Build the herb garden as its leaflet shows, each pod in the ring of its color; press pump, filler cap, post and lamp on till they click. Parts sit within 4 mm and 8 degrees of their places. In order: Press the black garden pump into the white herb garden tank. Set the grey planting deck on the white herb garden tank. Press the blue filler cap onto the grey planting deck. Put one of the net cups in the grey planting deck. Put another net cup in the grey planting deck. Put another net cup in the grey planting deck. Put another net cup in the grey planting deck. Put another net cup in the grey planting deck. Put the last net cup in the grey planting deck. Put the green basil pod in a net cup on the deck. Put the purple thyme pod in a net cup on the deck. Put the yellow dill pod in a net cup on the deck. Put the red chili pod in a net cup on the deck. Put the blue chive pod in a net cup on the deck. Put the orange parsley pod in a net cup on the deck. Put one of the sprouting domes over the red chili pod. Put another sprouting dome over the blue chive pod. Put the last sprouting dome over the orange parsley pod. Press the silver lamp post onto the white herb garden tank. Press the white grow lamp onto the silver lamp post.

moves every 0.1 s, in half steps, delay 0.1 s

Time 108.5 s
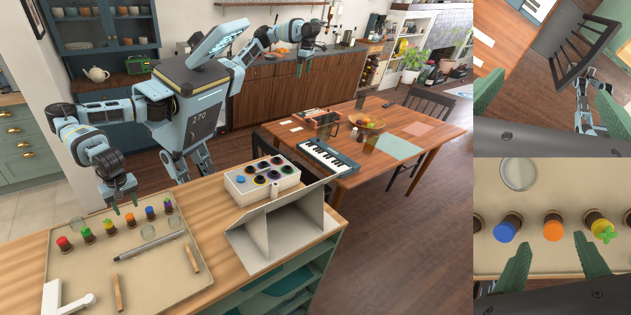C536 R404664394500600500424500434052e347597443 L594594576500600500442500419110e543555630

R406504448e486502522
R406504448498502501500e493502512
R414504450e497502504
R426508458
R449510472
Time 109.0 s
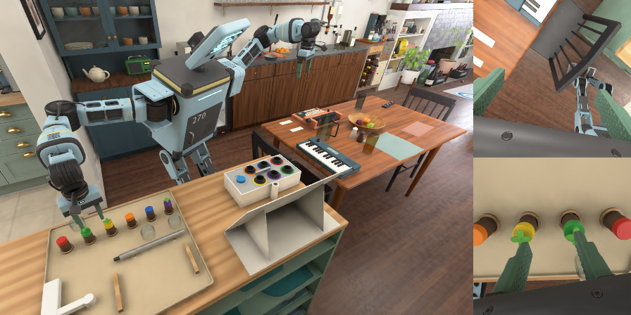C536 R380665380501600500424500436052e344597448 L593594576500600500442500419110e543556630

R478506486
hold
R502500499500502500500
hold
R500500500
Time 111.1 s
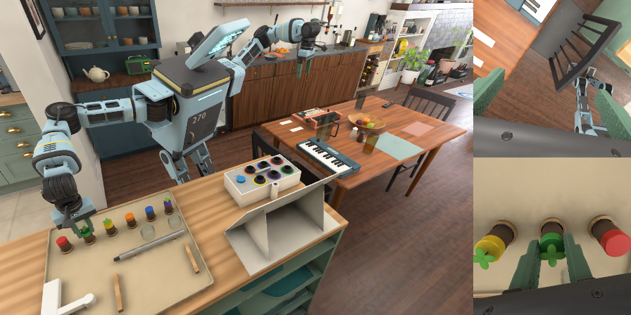C536 R375675377501600500423500436028e345599446 L594594576500600500442500419110e543556630

R500452500
R504424503e493494512
R512406506e494494512
R534416515
R563448530501498502500
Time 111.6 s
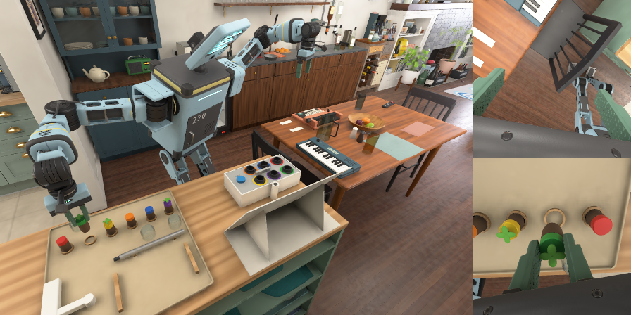C536 R377658378501600499423500436028e344597448 L594594576500600500442500419110e543556630

R587474538
R596490542
R599496543e513508476
R599496543502498499500e518512469
R599496543e523510465
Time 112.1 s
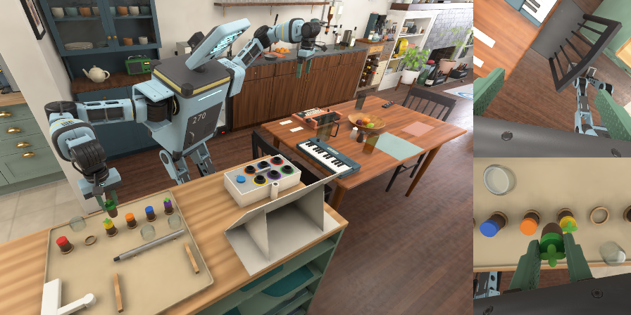C536 R401652389500600499424499435028e346596445 L594593576500600500442500419110e543556630

R597498544e529512459
R596496542499498498500e533512458
R596496542e543516451
R597498544502498499500e551522444
R599496543
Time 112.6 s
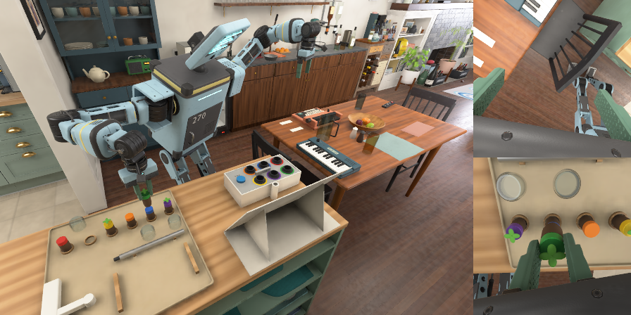C536 R427651401500600499425499434028e355599433 L594594576500600500442500419110e543556630

R599498543
R597498544
R596496542500498500500
R597496544
R599496543
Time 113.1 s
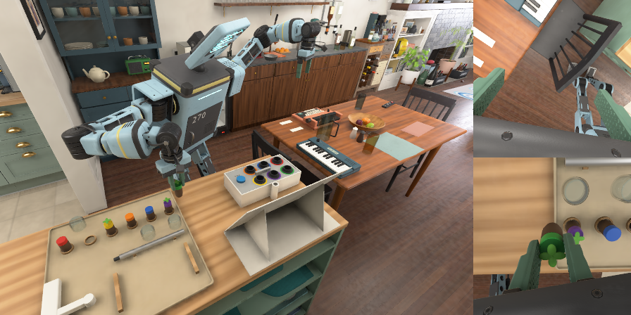C536 R453650413500600500425499433028e374606418 L594594576500600500442500419110e543555630

R599498543
R597498544502498499500
R597496544
R597496544499498498500
R597496544
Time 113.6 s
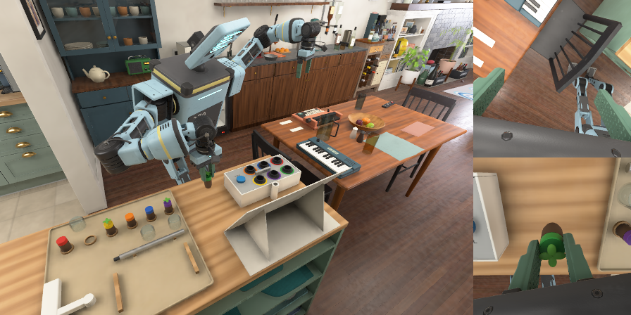C536 R480649425500600500426500433028e404613408 L594594575500600500442500419110e543555630

R597498544e606492500
R597498544500498500500e601478507
R596498542e601486516
R596496542e601494525
R595502545502498499500e596488529
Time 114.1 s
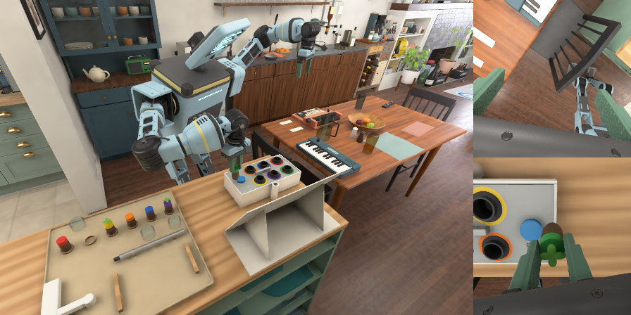C536 R507648437499600500427499432028e434611409 L594593576500600500442500419110e543555630

R599500543e592474533
R598500542499498498500e589478542
R597500544
R597498544
R597502544
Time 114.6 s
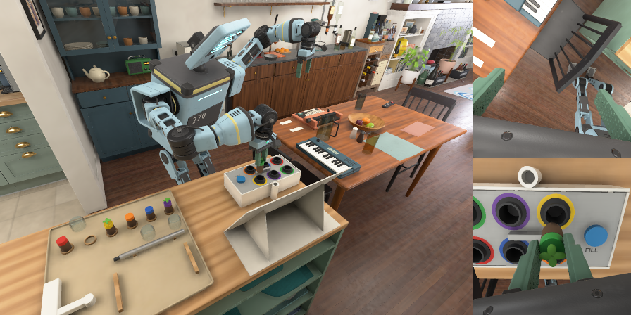C536 R533648449499600500428499431028e460607420 L594594576500600500442500419110e543555630

R599502543499498498500
R596502542
R591502541
R581500534501498497500
R556500524
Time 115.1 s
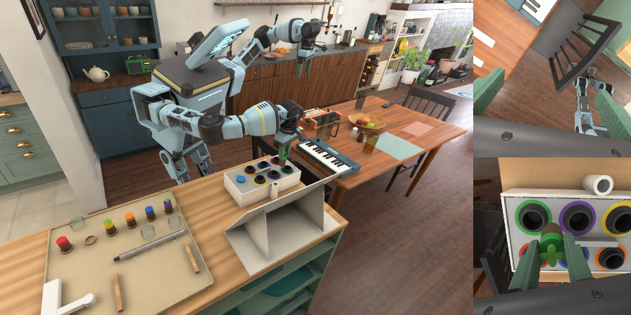C536 R559648461499600500428499430028e482605441 L594594576500600500442500419110e543556630

R527500509
hold
R499502498500500500500
hold
hold
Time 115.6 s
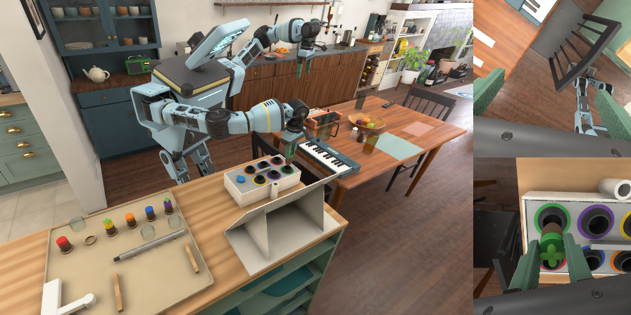C536 R564648463500600500429500430028e488604450 L593594575500600500442500419110e543556630

hold
R499522498
R499544498e497518495
R499554498e497522495
R500550500e498524496
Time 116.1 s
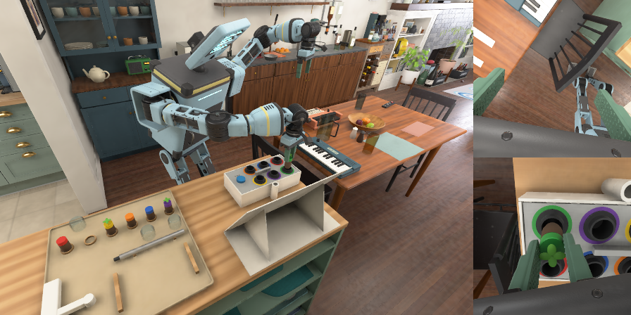C536 R564655463500600500429500430028e488606450 L594594575500600500442500419110e543556630

R500548500e499524498
R500538500
R499520498
hold
R500500500
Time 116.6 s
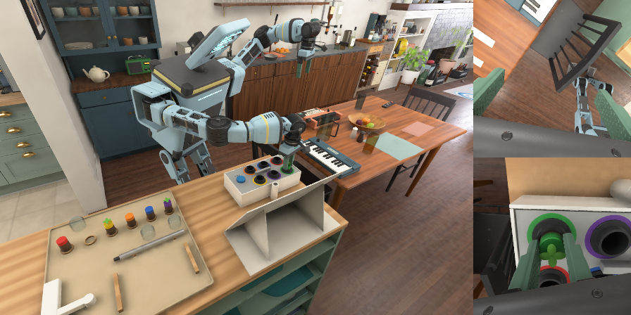C536 R564664463500600500429500430028e487611449 L594594576500600500442500419110e543556630

hold
R500500500500500500518
hold
hold
hold
R500496500
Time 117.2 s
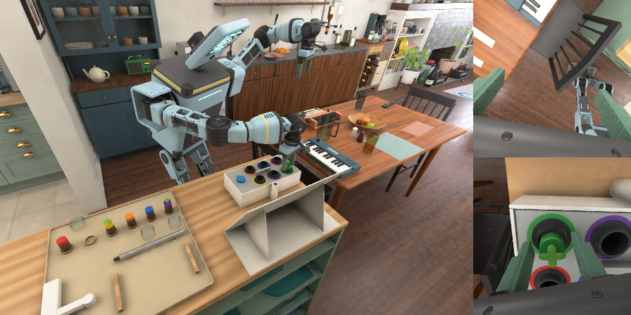C536 R564664463500600500429500430046e487611449 L594594576500600500442500419110e543556630

R500480500
R496464497
R472454489
R442456477500502500500
R416474465
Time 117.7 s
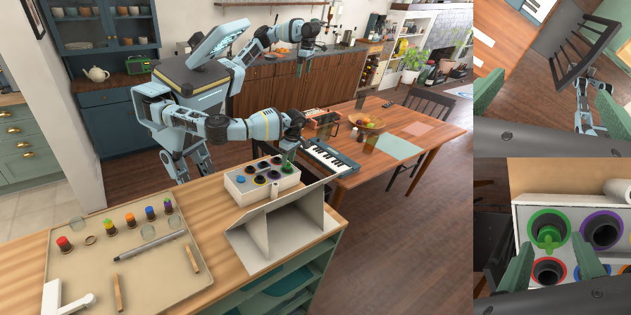C536 R561658462500600500429500430046e485609446 L594594576500600500442500419110e543556630

R401494461
R397508461501502502500e415510417
R397510461e413508425
R397510461501502502500e409510435
R396512459501502502500e406512443
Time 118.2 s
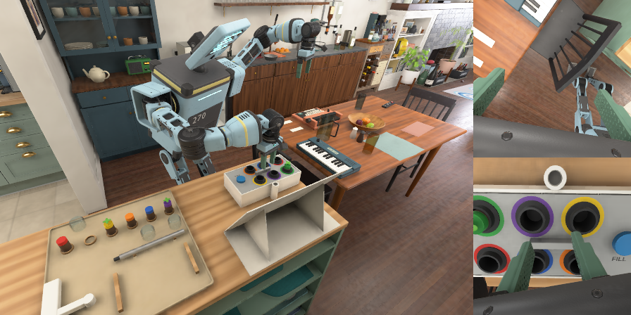C536 R536655452501600500428500431046e464610423 L594594575500600500442500419110e543556630

R398508458501502502500e403508451
R396514459501502502500e400510457
R397510461501502502500e396504464
R396512459501502502500
R396512459
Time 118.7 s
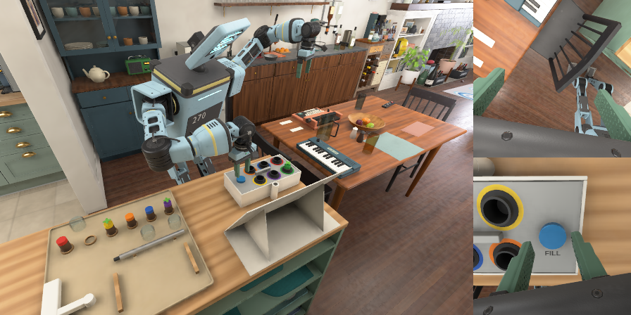C536 R508658440501600500426501433046e437612410 L594594575500600500442500419110e543556630

R396510459501502502500
R399510460
R397510461501502502500
R397510461498502501500
R396510459498502501500
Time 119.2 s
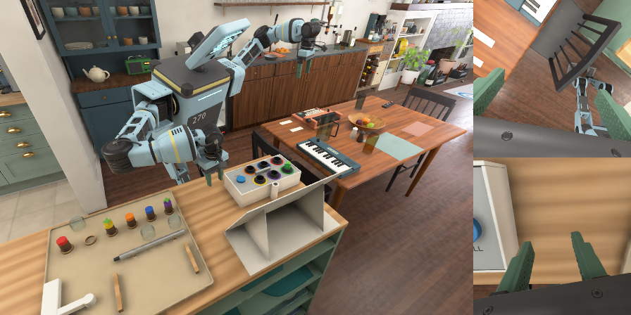C536 R481661429501600500425501434046e406612408 L594594575500600500442500419110e543556630

R398510458
R398510458501502502500
R399508462
R401510461500502500500
R412512465500502500500
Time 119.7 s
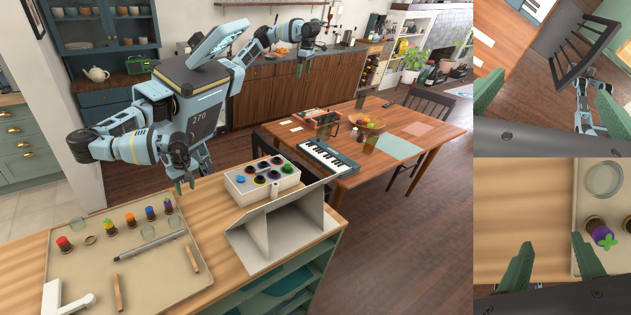C536 R453663418500600500424500435046e375608417 L594594575500600500442500419110e543556630

R426516471e441484544
R458510482e466498525
Re493502508
hold
R501502502501502502500
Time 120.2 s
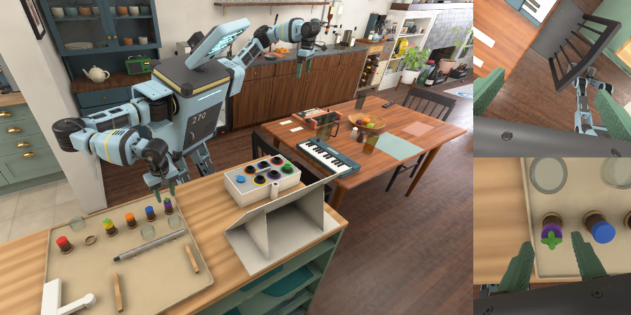C536 R437666412501600500424500436046e361604427 L593593575500600500442500419110e543556631

R500498500
R498504501
R498518501
R501534502
R501542502
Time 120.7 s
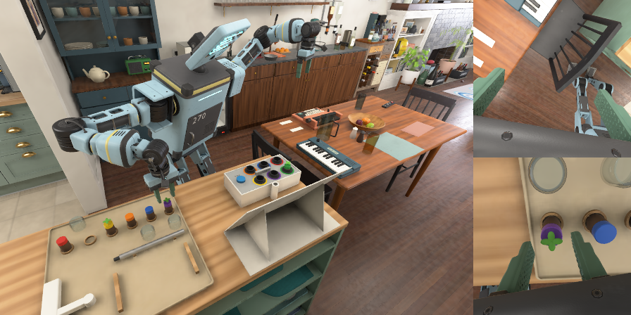C536 R437668412500600500423500436046e361604427 L593594576500600500442500419110e543556630

R498538501
R500522500
R500508500
hold
hold
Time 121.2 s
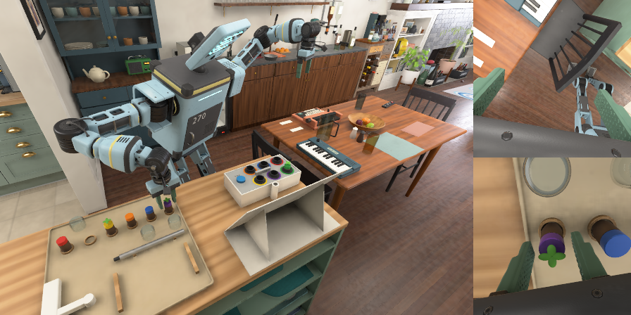C536 R437675413500600500423500436046e362605426 L594594575500600500442500419110e543556630

R500500500500500500460
R500500500500500500460
R500500500500500500460
R500500500500500500471
R500494500
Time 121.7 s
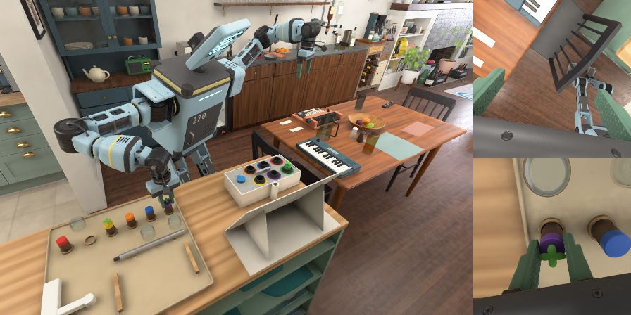C536 R437675413500600500423500436028e362605426 L594594576500600500442500419110e543556630

R503468501
R512442506500498500500
R536436514
R562444523500498500500
R583458529500498500500
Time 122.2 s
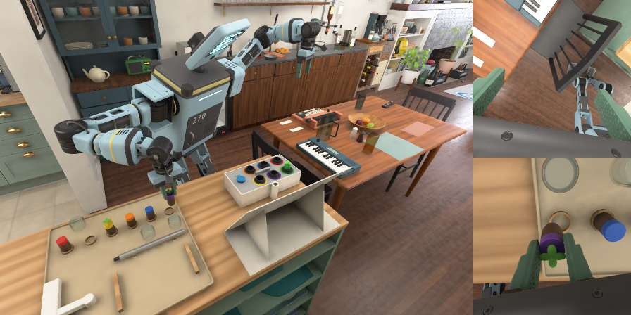C536 R442664415500600500424500435028e364605424 L593594576500600500442500419110e543556630

R593470533500498500500
R594476534500498500500e601512451
R595476536500498500500
R594476534500498500500
R594478534
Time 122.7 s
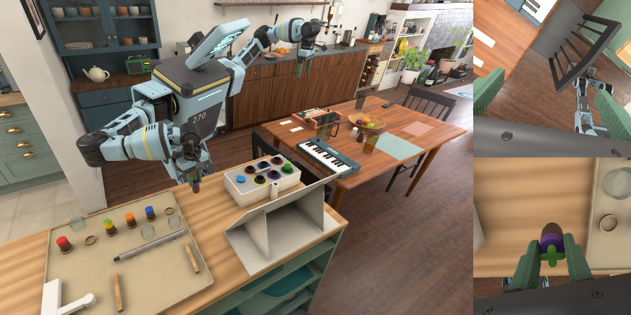C536 R467655424500600500425500434028e389609411 L594594575500600500442500419110e543555630

R594476534499498498500
R594478534
R594480534502498499500e606492498
R595484536502496499500
R597490535
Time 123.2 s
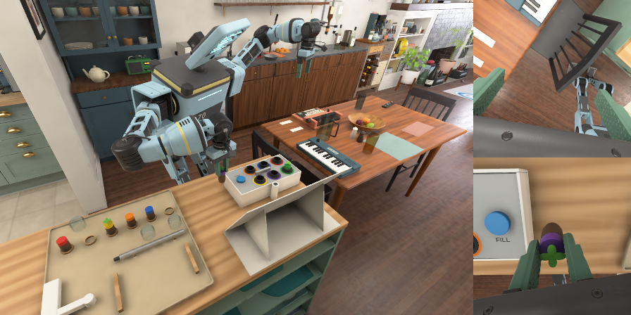C536 R493649433500600500426500433028e419609407 L594594575500600500442500419110e543556630

R597494535
R597496535499498498500
R595500536
R595500536500498500500e592492538
R597500535500498500500e591488545
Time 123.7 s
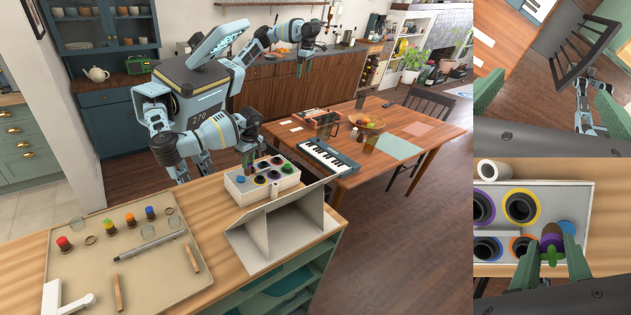C536 R519648443500600500427500431028e447609413 L594594575500600500442500419110e543556630

R596500534499498498500e587490551
R596500534499498498500e581492557
R585502530499498498500
R569502524499498498500
R540500514
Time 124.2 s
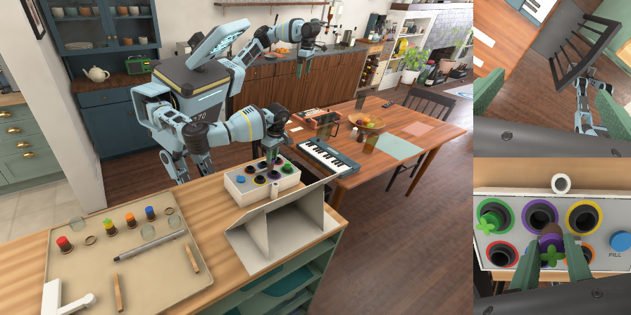C536 R544648452499600500429499430028e470606428 L594594576500600500442500419110e543556630

hold
hold
R499500498
R500504500
R502522499
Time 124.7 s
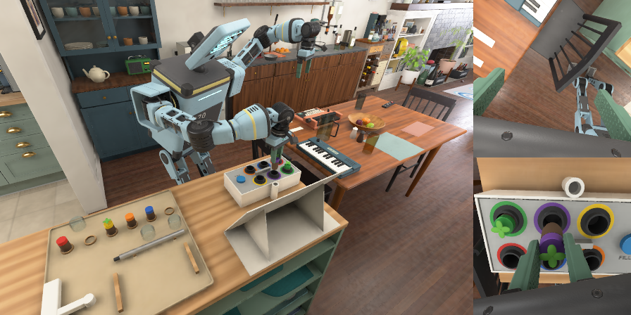C536 R547648453500600500429500430028e474606432 L593594575500600500442500419110e543556630

R500542496
R498554496
R499552498
R500548500
R500540500
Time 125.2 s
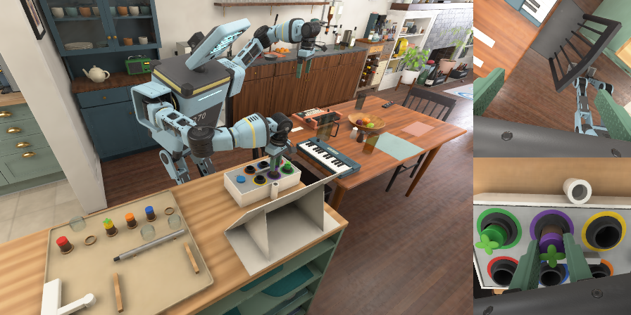C536 R547660453500600500429500430028e473612431 L594594575500600500442500419110e543556630

R500522500
R500506500
hold
hold
R500500500500500500518
hold
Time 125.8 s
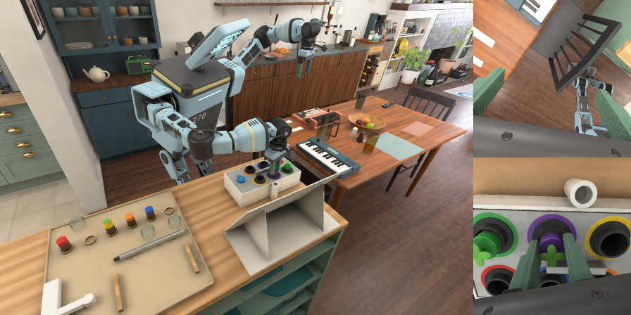C536 R547664453500600500429500430028e473615431 L594594576500600500442500419110e543556630

hold
hold
R500490500
R500470500e502478499
R484456494e489472486
